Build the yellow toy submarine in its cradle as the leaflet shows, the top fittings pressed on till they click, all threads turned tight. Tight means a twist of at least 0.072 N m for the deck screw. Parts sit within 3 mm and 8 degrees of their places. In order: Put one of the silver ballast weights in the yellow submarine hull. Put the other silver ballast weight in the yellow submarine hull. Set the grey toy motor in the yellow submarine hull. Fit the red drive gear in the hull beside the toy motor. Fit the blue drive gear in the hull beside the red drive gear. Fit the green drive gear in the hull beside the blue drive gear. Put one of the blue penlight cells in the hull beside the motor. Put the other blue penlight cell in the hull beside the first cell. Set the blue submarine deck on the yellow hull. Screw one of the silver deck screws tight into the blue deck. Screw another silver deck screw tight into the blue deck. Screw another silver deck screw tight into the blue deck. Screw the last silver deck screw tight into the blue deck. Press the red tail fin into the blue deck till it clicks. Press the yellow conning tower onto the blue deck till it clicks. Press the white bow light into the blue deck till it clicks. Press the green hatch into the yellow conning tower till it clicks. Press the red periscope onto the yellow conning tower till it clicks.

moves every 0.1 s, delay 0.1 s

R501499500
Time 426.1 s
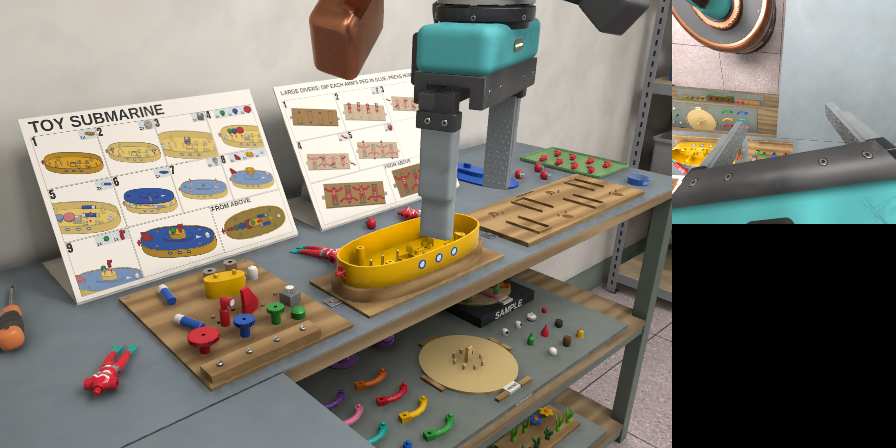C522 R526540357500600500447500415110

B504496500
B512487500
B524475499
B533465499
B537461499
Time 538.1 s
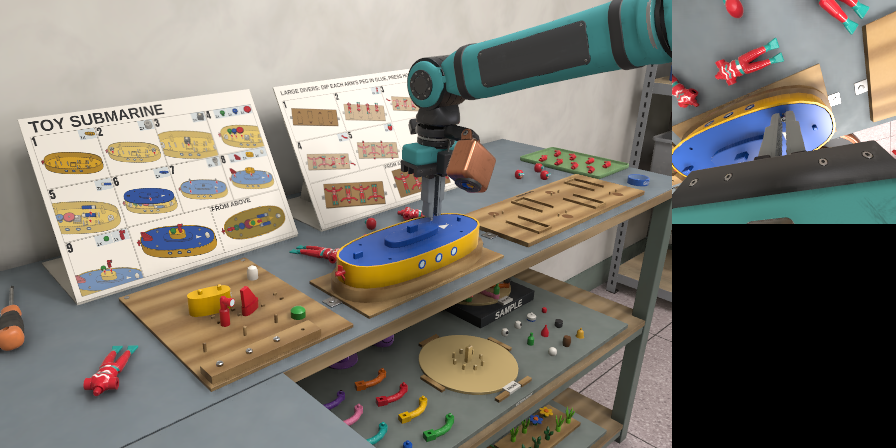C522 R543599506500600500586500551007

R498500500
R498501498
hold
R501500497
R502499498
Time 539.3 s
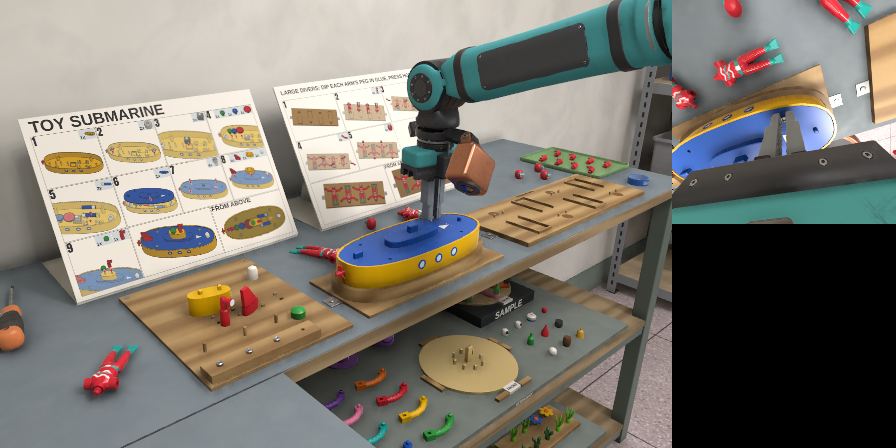C522 R543600506500600500586500551007

R500500499500533500500
R501500500500551500500
R501500499500560500500
R501500499500565500500
R500500499500566500500
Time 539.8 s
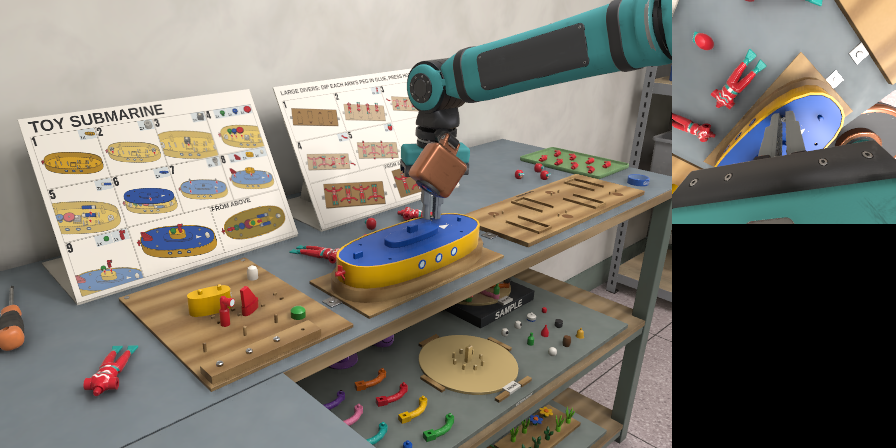C522 R543600506500600500600500502007

R500500499500567500500
R500500499500567500500
R500500499500567500500
R501500499501567500500
R500500499501567500500
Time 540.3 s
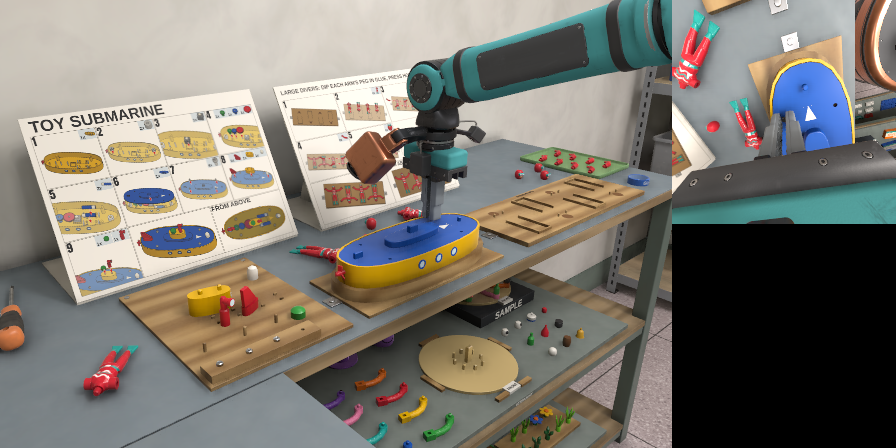C522 R543600506500600499553499415007

R500500499501567500500
R500500499500567500500
R500500499500567500500
R500500499501567500500
R500500499501567499500
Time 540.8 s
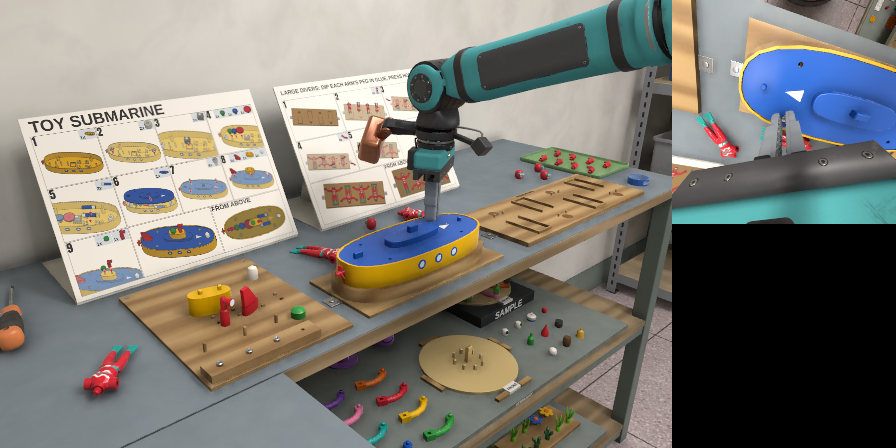C522 R543601506500600499454499411007

R500500499501567499500
R500500499500566500500
R500500499500566500500
R500500499500567500500
R500500499500567499500
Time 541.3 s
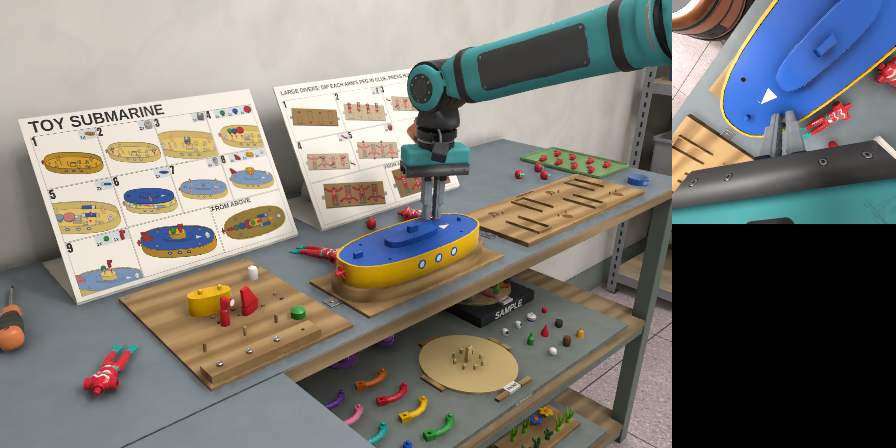C522 R543601506499600500400499493007

R500500499500567500500
R500500499500567500500
R501500499500567500500
R501500499499567500500
R501500499499567500500
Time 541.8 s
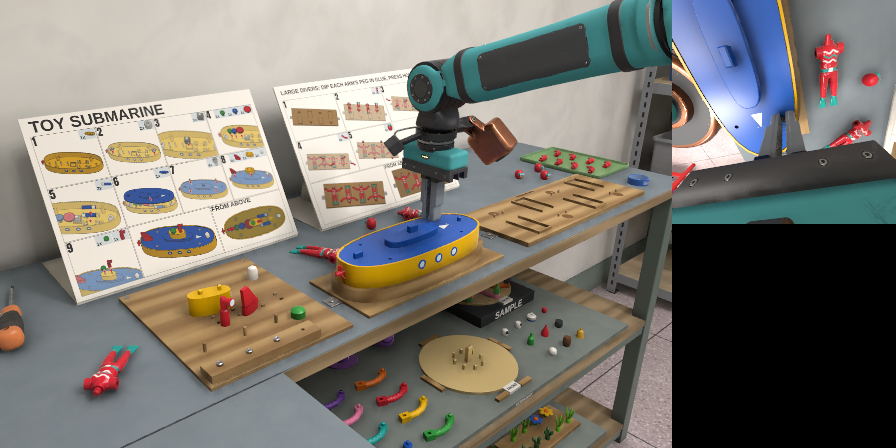C522 R542601506500600500444499583007

R500500499499567500500
R500500499499566500500
R500500499499560500500
R500500499500551500500
R501500499500532500500
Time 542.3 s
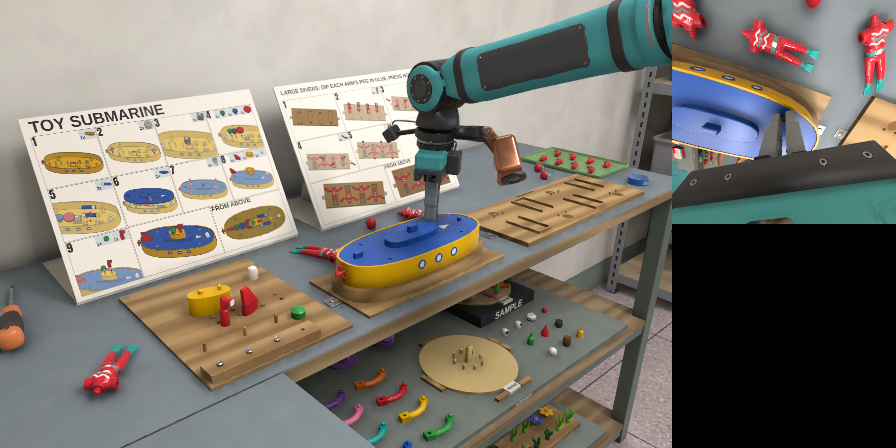C522 R543601506500600500540500592007

R501500499500515500500
hold
hold
hold
R500500499500501500510
R500500499500501500509
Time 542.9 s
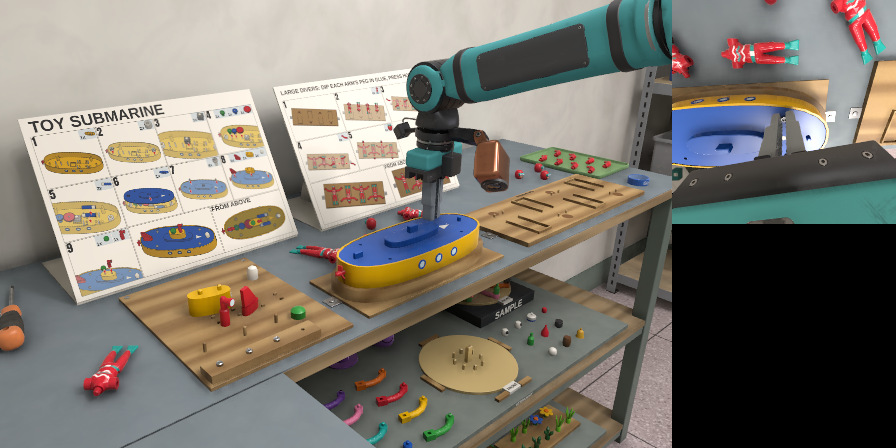C522 R543601506500600500564500577007

hold
hold
R501498499500491500500
R501498499500476500500
R501498499500458500500
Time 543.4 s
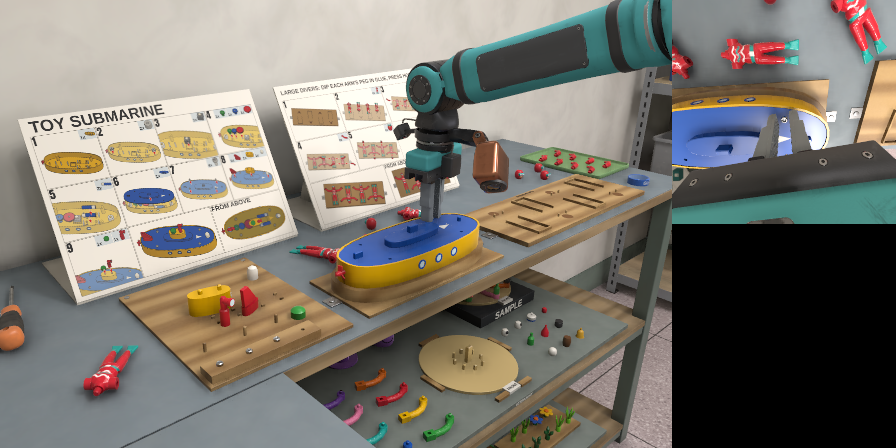C522 R542601506500600500563500578016

R500499499500445500500
R500499499500438500500
R500499499500435500500
R501498499500434500500
R501498499500434500500
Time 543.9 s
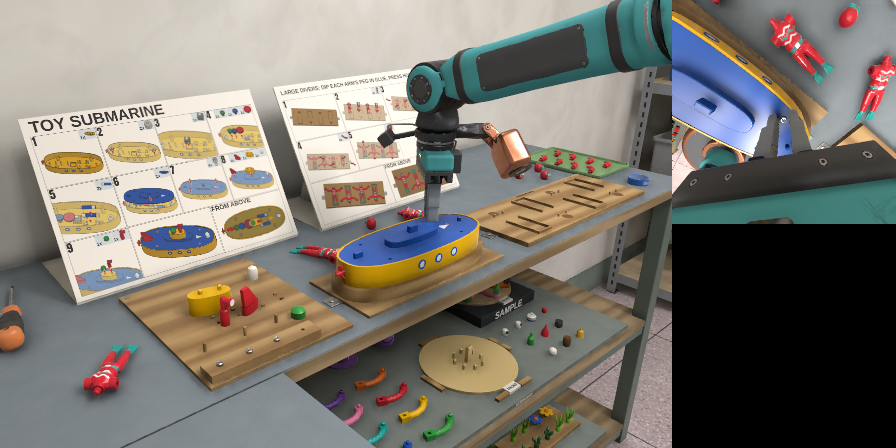C522 R542601506500600500487500599016

R501498499501434500500
R500499499501434500500
R500499498501434500500
R500499498500434500500
R500499499500434501500
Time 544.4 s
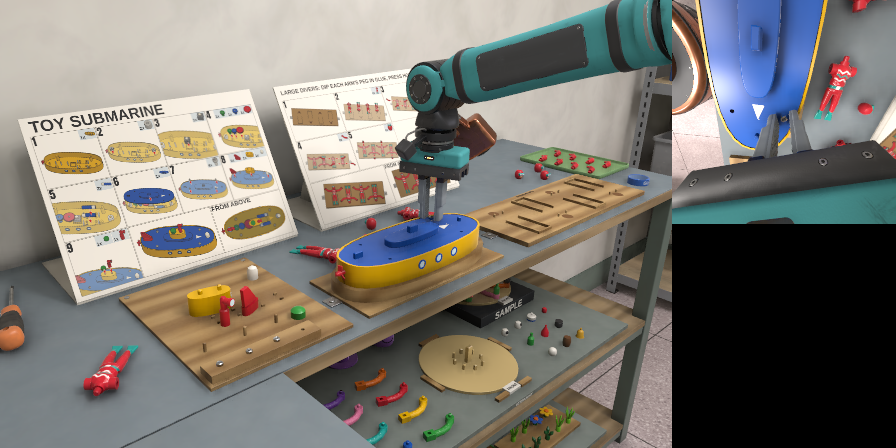C522 R543601506500600500408500540016

R501498499500434501500
R501498499500434501500
R501498499501434500500
R500499499500434500500
R500499499500434500500
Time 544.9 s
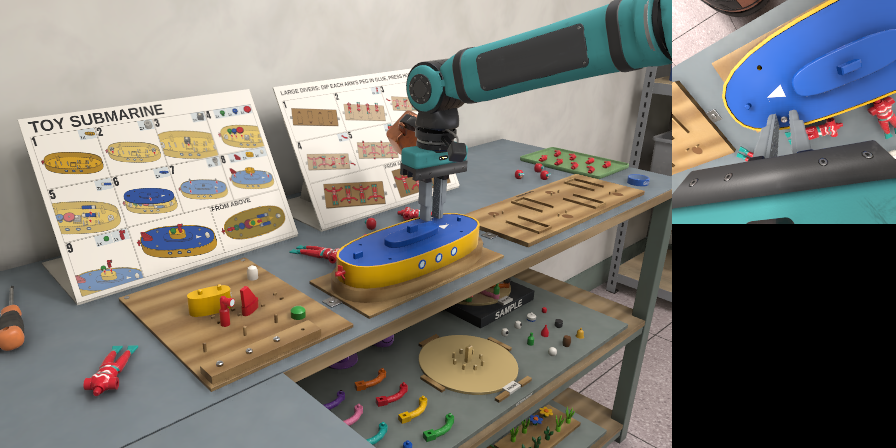C522 R543601506500600500418500442016

R500499499500434501500
R501498499500434501500
R501498499500434501500
R501498499500434500500
R500499499500434500500
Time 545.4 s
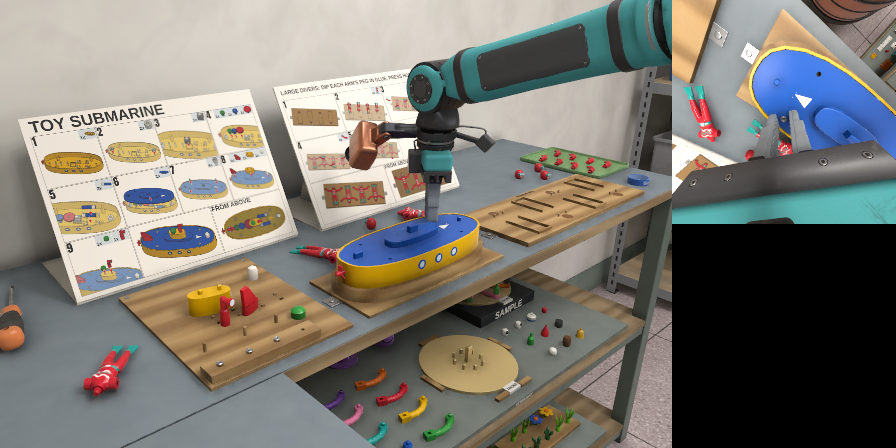C522 R543601506500600500508500400016

R500499499500434500500
R500499499500434500500
R501499499500434500500
R501498499500434499500
R500498499500434499500
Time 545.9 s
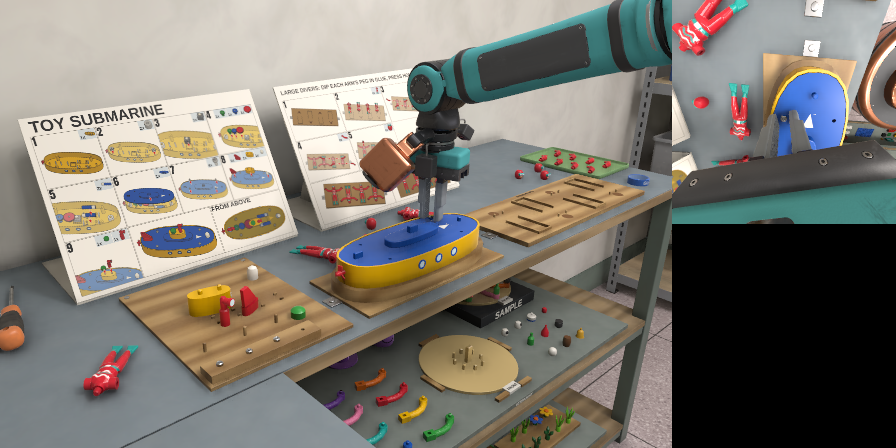C522 R543601506499600500589501455016

R500499499500438499500
R500499499499444500500
R501499499500459500500
R500498500500477500500
hold
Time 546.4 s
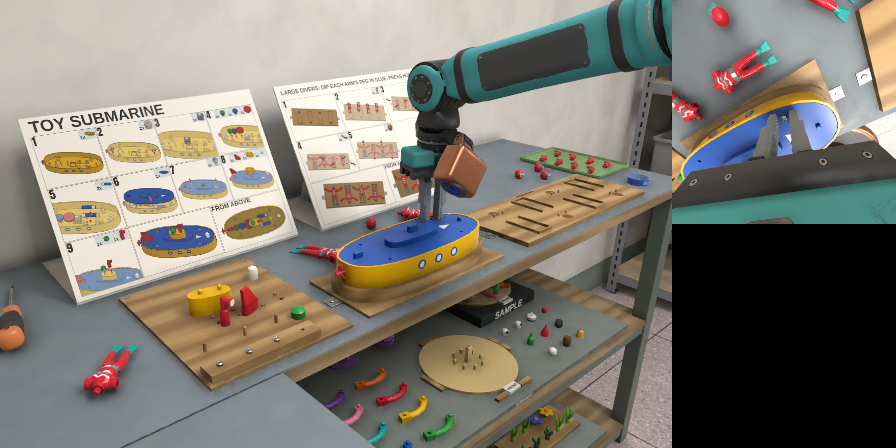C522 R543601506499600500590501543016

R500499499
hold
hold
R501498499500500500484
hold
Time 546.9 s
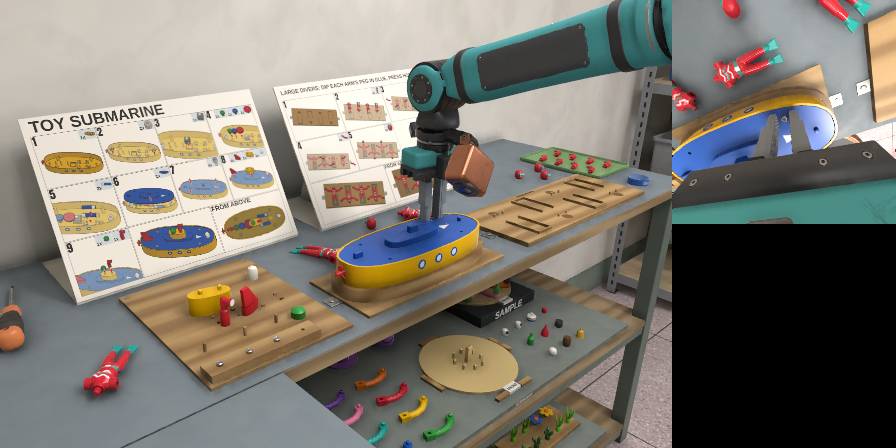C522 R543601506500600500587500549016

hold
R500499499
R500499499500509500500
R500499499500524500500
R500499499500542500500
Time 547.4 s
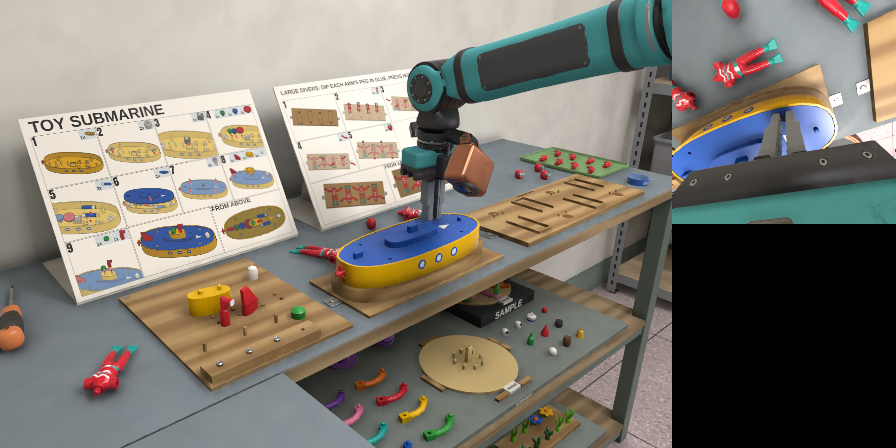C522 R543601506500600500588500548008

R500499499500555500500
R500499499500562500500
R500499499500565500500
R501499499500566500500
R501499499500566500500
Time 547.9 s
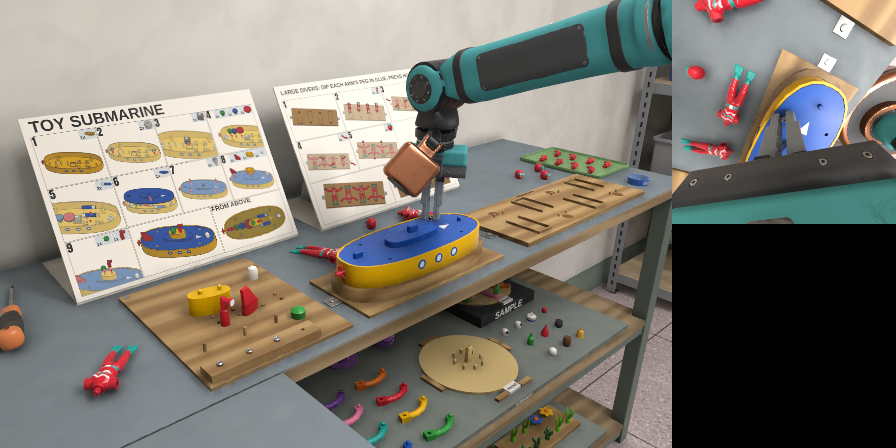C522 R543601506500600500595500469008

R501499499501566500500
R501499499501566500500
R501499499501566500500
R500499499500566500500
R500499499501566500500
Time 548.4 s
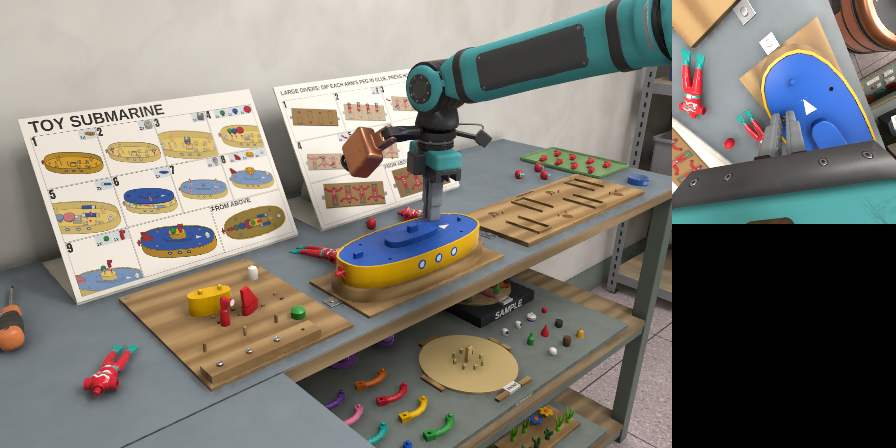C522 R543601506500600500522500403008

R500499499501566500500
R500499499501566500500
R500499499501566500500
R501499499501566500500
R501499499500566500500
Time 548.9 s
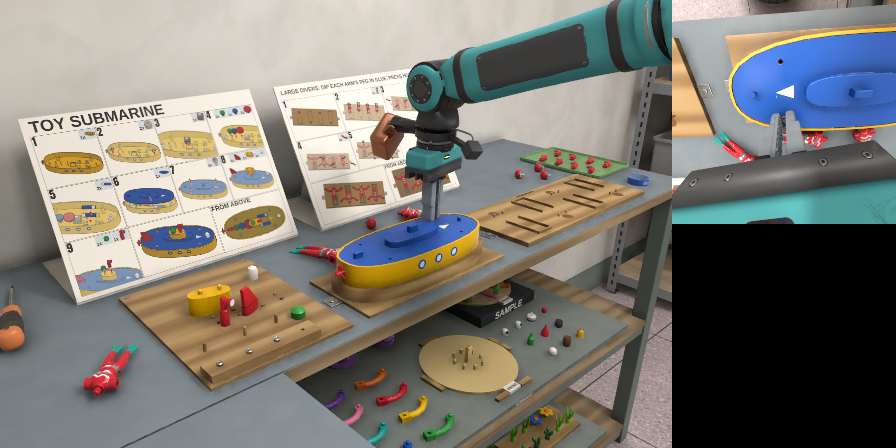C522 R543601506500600500428500431008

R501499499500566500500
R500499499500566500500
R500499499500566499500
R500499499500566499500
R500499499500566499500
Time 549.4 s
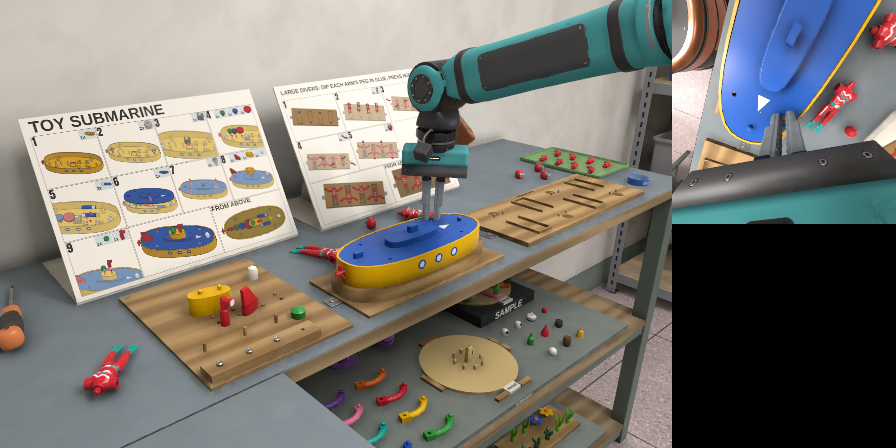C522 R543601506499600500403499526008

R500499499500566500500
R500499499500566500500
R500499499500566500500
R500499499500566500500
R500499499500566500500
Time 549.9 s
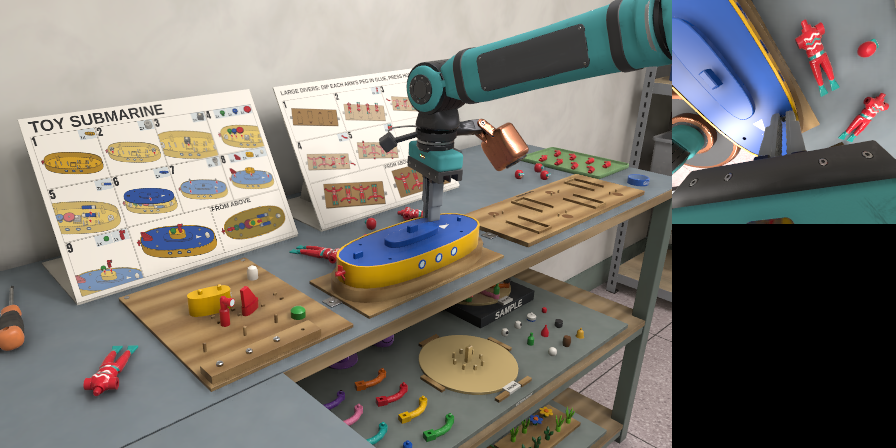C522 R543601506500600500473500596008

R500499499500562500500
R500499499500555501500
R501499499500541501500
R501499499500523501500
hold
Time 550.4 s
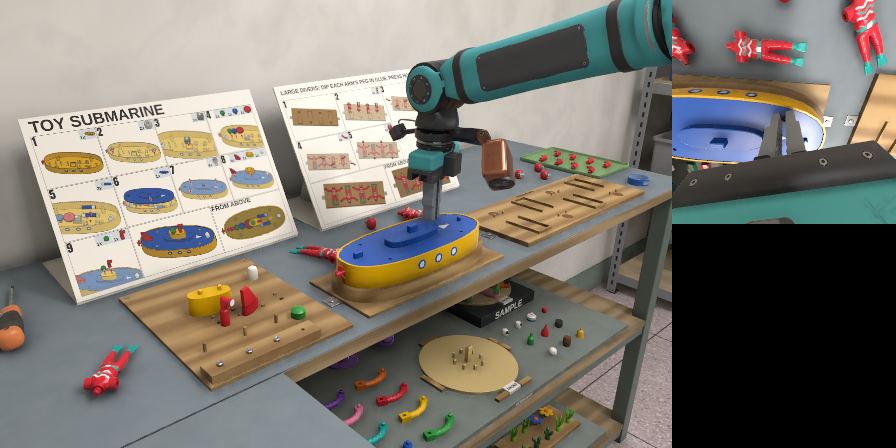C522 R543601506500600500559500581008

hold
hold
R500499499500500500510
R500499499500500500508
R500499499500497500500
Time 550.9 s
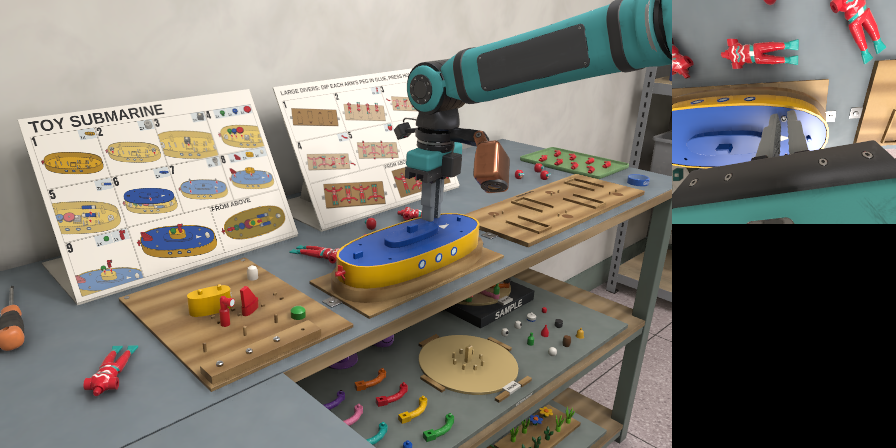C522 R543601506500600500564500576018

R501498499500484500500
R501498499500468500500
R500499499500451500500
R500499499500441500500
R500499499500435500500
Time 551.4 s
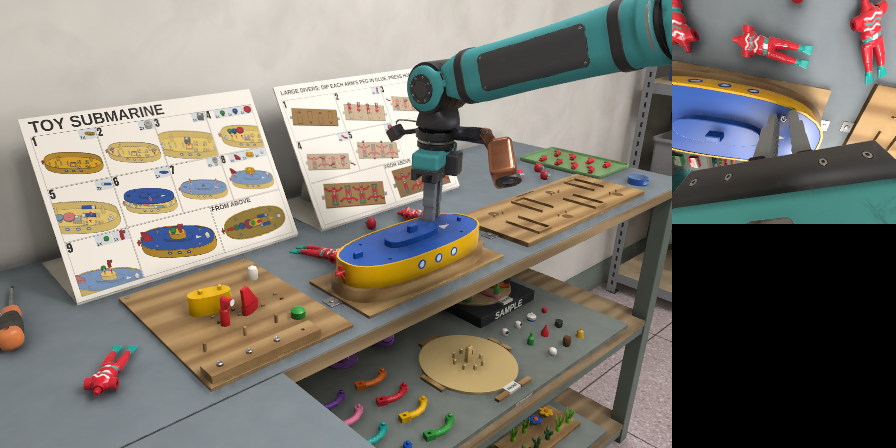C522 R543601506500600500536500593016

R500498499500434500500
R500499499501434500500
R500499499501434500500
R501499498501434500500
R501498498500434500500
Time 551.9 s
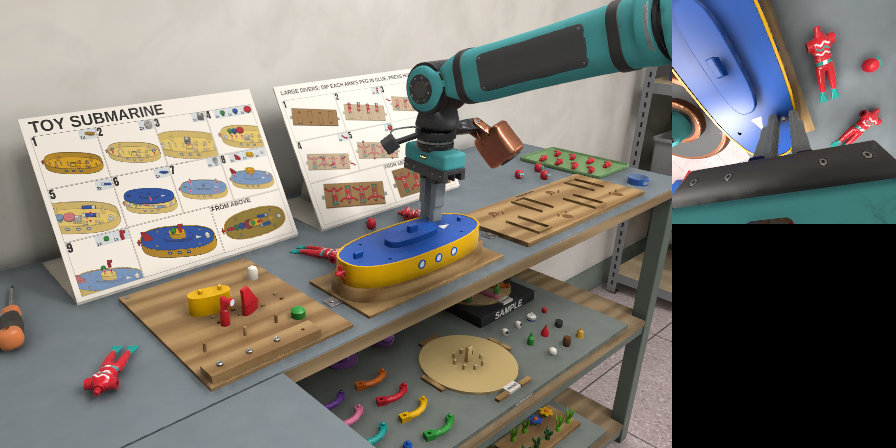C522 R542601506500600500440500580016

R501498499500434500500
R500499499501434500500
R500499499501434501500
R500499499500434501500
R501498499500434500500
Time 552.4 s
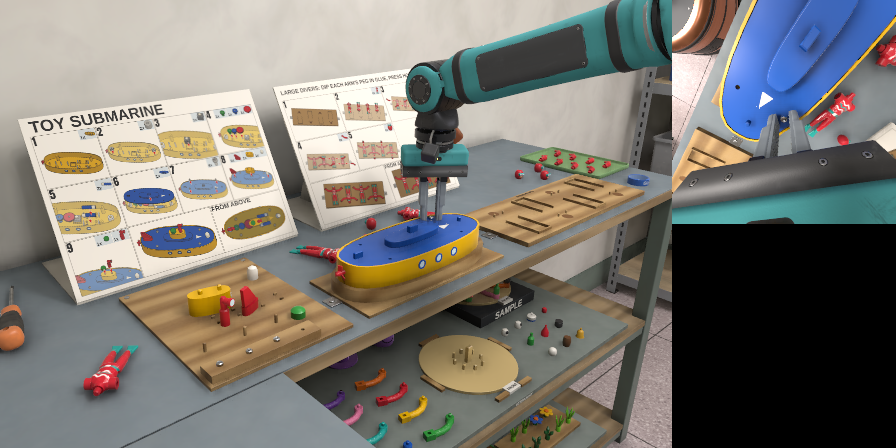C522 R542601506500600500401500490016

R501499499500434500500
R501499499500434500500
R501499499500434501500
R500498499500434501500
R500498499500434501500
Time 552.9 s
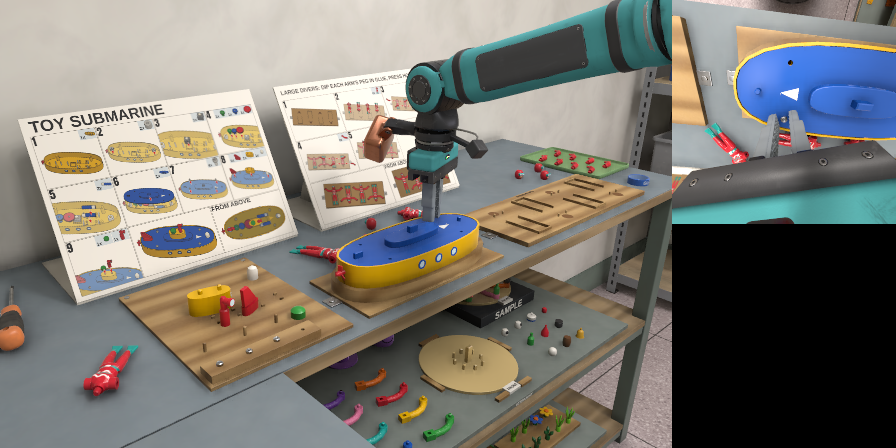C522 R543601506501600500458500409016

R500498499500434500500
R500499499500434500500
R501499499500434500500
R501499499500434500500
R501499499500434500500
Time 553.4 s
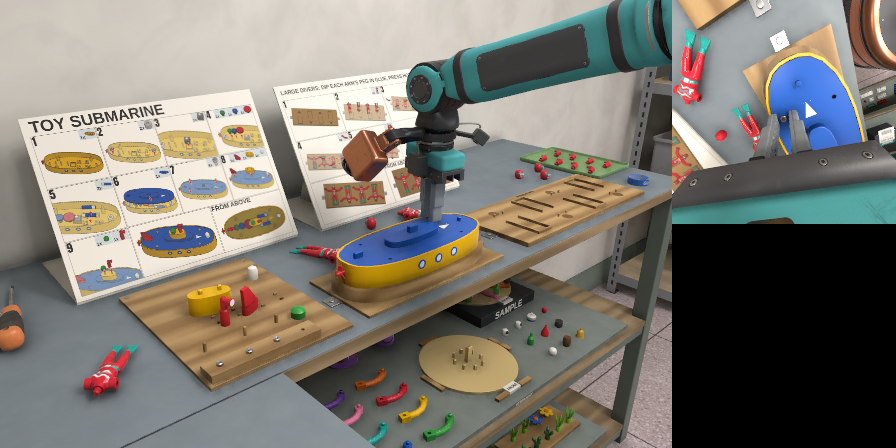C522 R542601506500600500556500417016

R500499499500434500500
R500499499499434499500
R500498499500435499500
R500499499500441499500
R500498499500450500500
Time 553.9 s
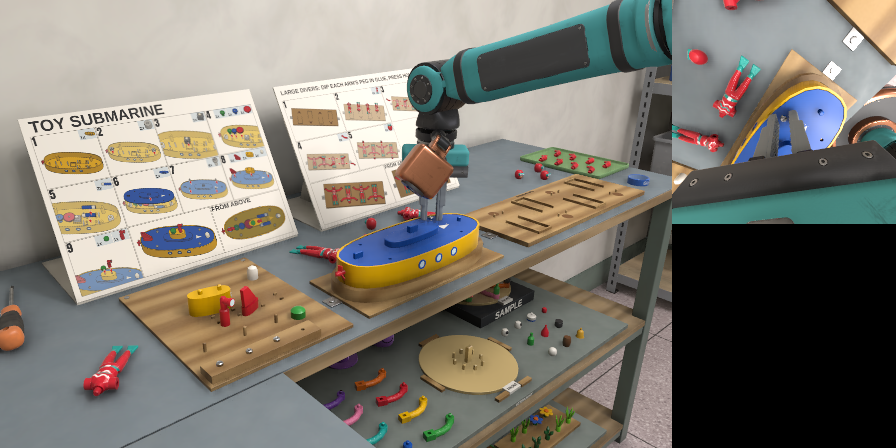C522 R543601506500600500600500505016

R501499499500468500500
hold
hold
hold
R500499499500501500484
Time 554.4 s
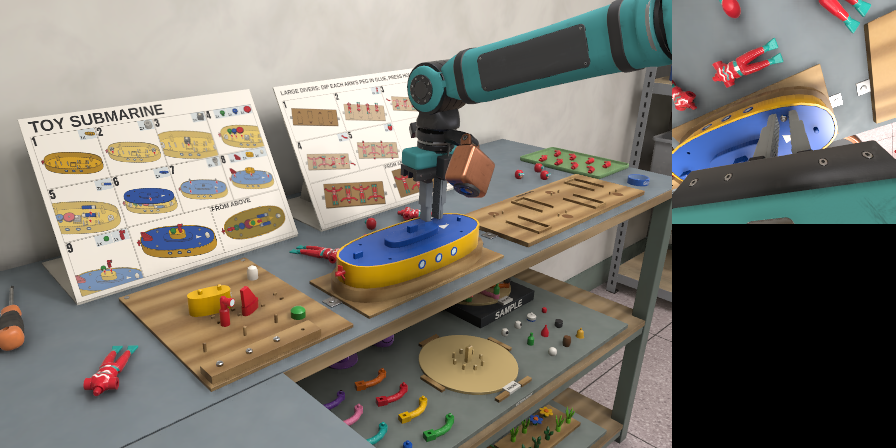C522 R543601506500600500587500550016

hold
hold
hold
R500499499500502500500
R500499499500516500500
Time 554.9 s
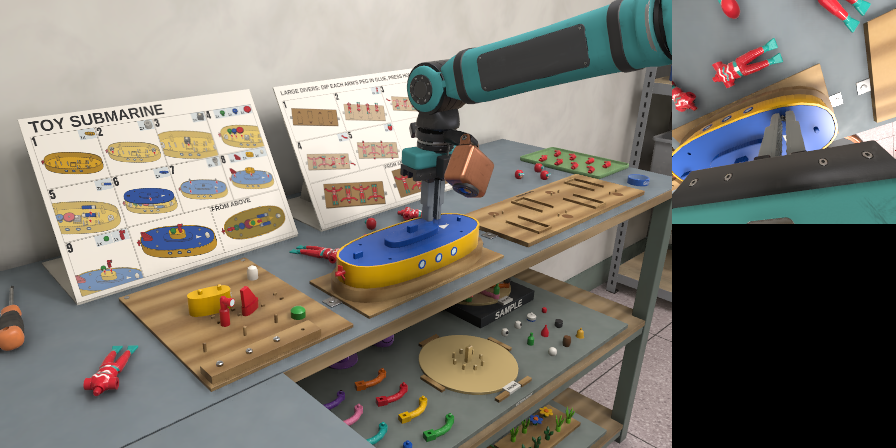C522 R543601506500600500587500549007

R500499499500532500500
R500499499500549500500
R500499499500559500500
R500499499500564500500
R500499499500566501500
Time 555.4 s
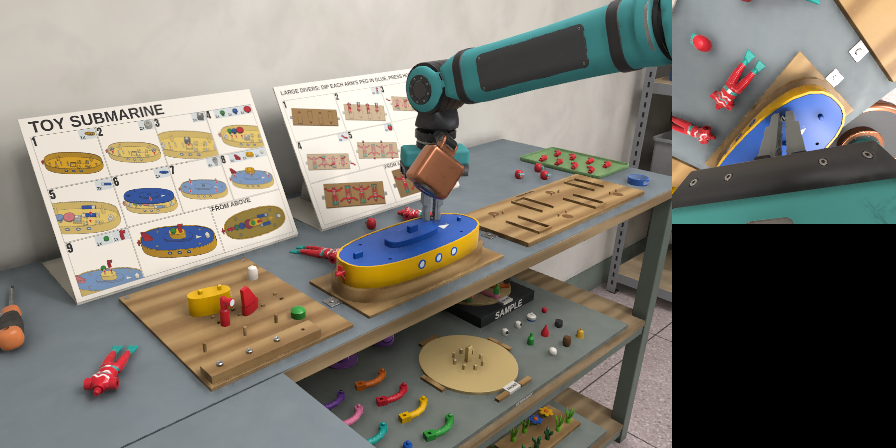C522 R543601506500600500600500499007

R501499499500566501500
R501499499501566501500
R501499499501566500500
R501499499501566500500
R501499499500566500500
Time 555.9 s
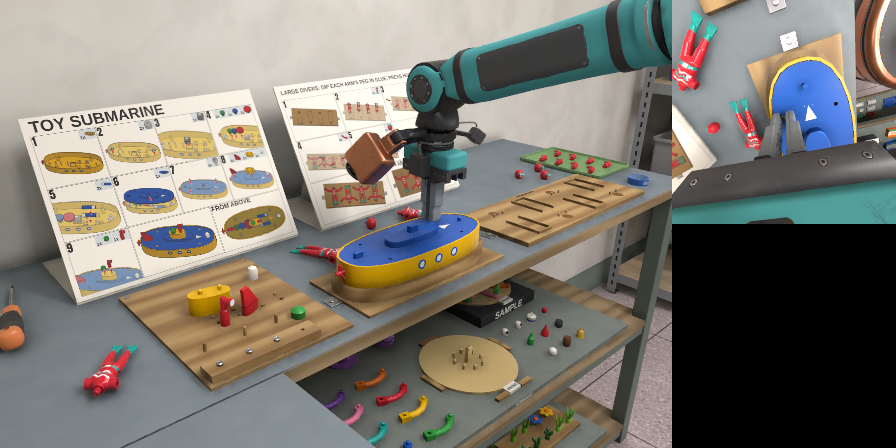C522 R542601506500600500551500414007

R501499499500566500500
R501499499500566500500
R501499499500566500500
R501499499500566500500
R501499498500566499500
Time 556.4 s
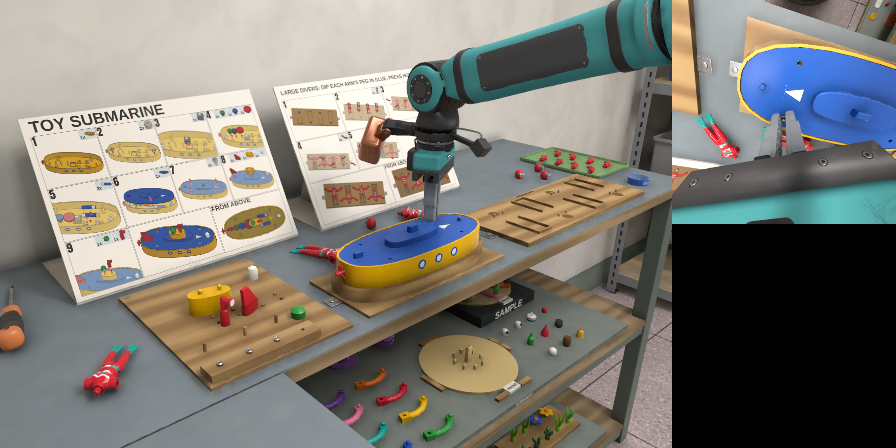C522 R542601506499600499452499412007

R501499498500566499500
R500499498500566499500
R500499498500566499500
R500499498500566499500
R500499499500566499500
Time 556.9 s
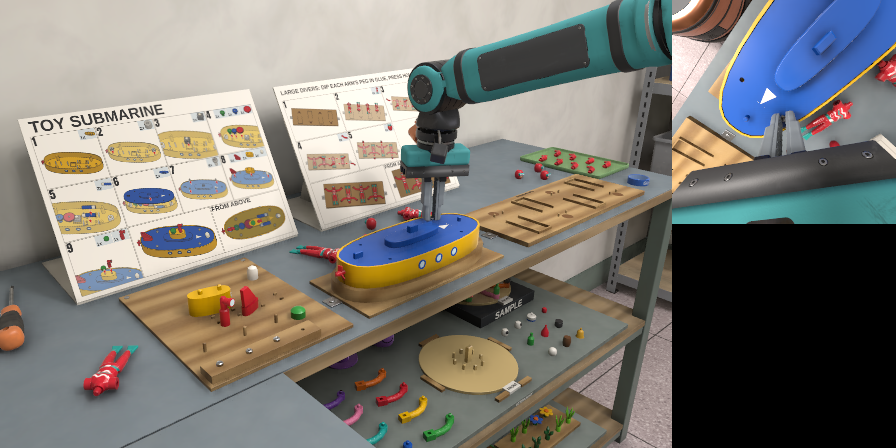C522 R543601506499600500400499496007

R500499499500566500500
R500499499500566500500
R500499498500566500500
R500499498500566500500
R500499499499566500500
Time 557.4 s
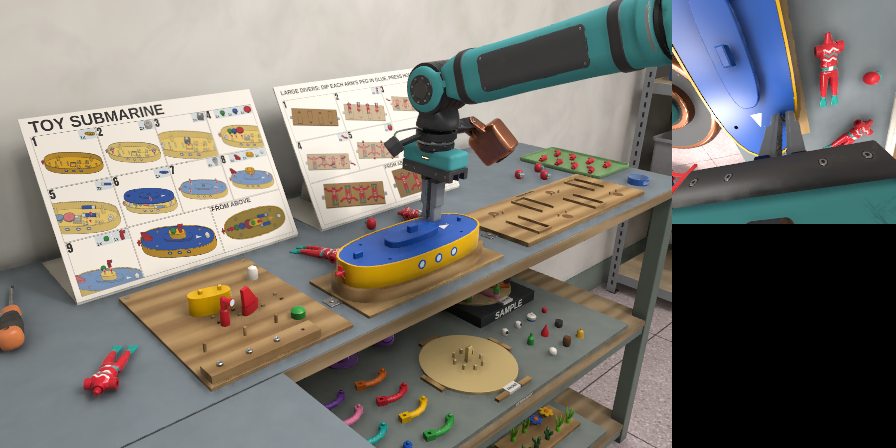C522 R543601506500600500445500583007

R500499499499565500500
R500499499499564500500
R500499499500559500500
R500499499500550500500
R500499499500532501500
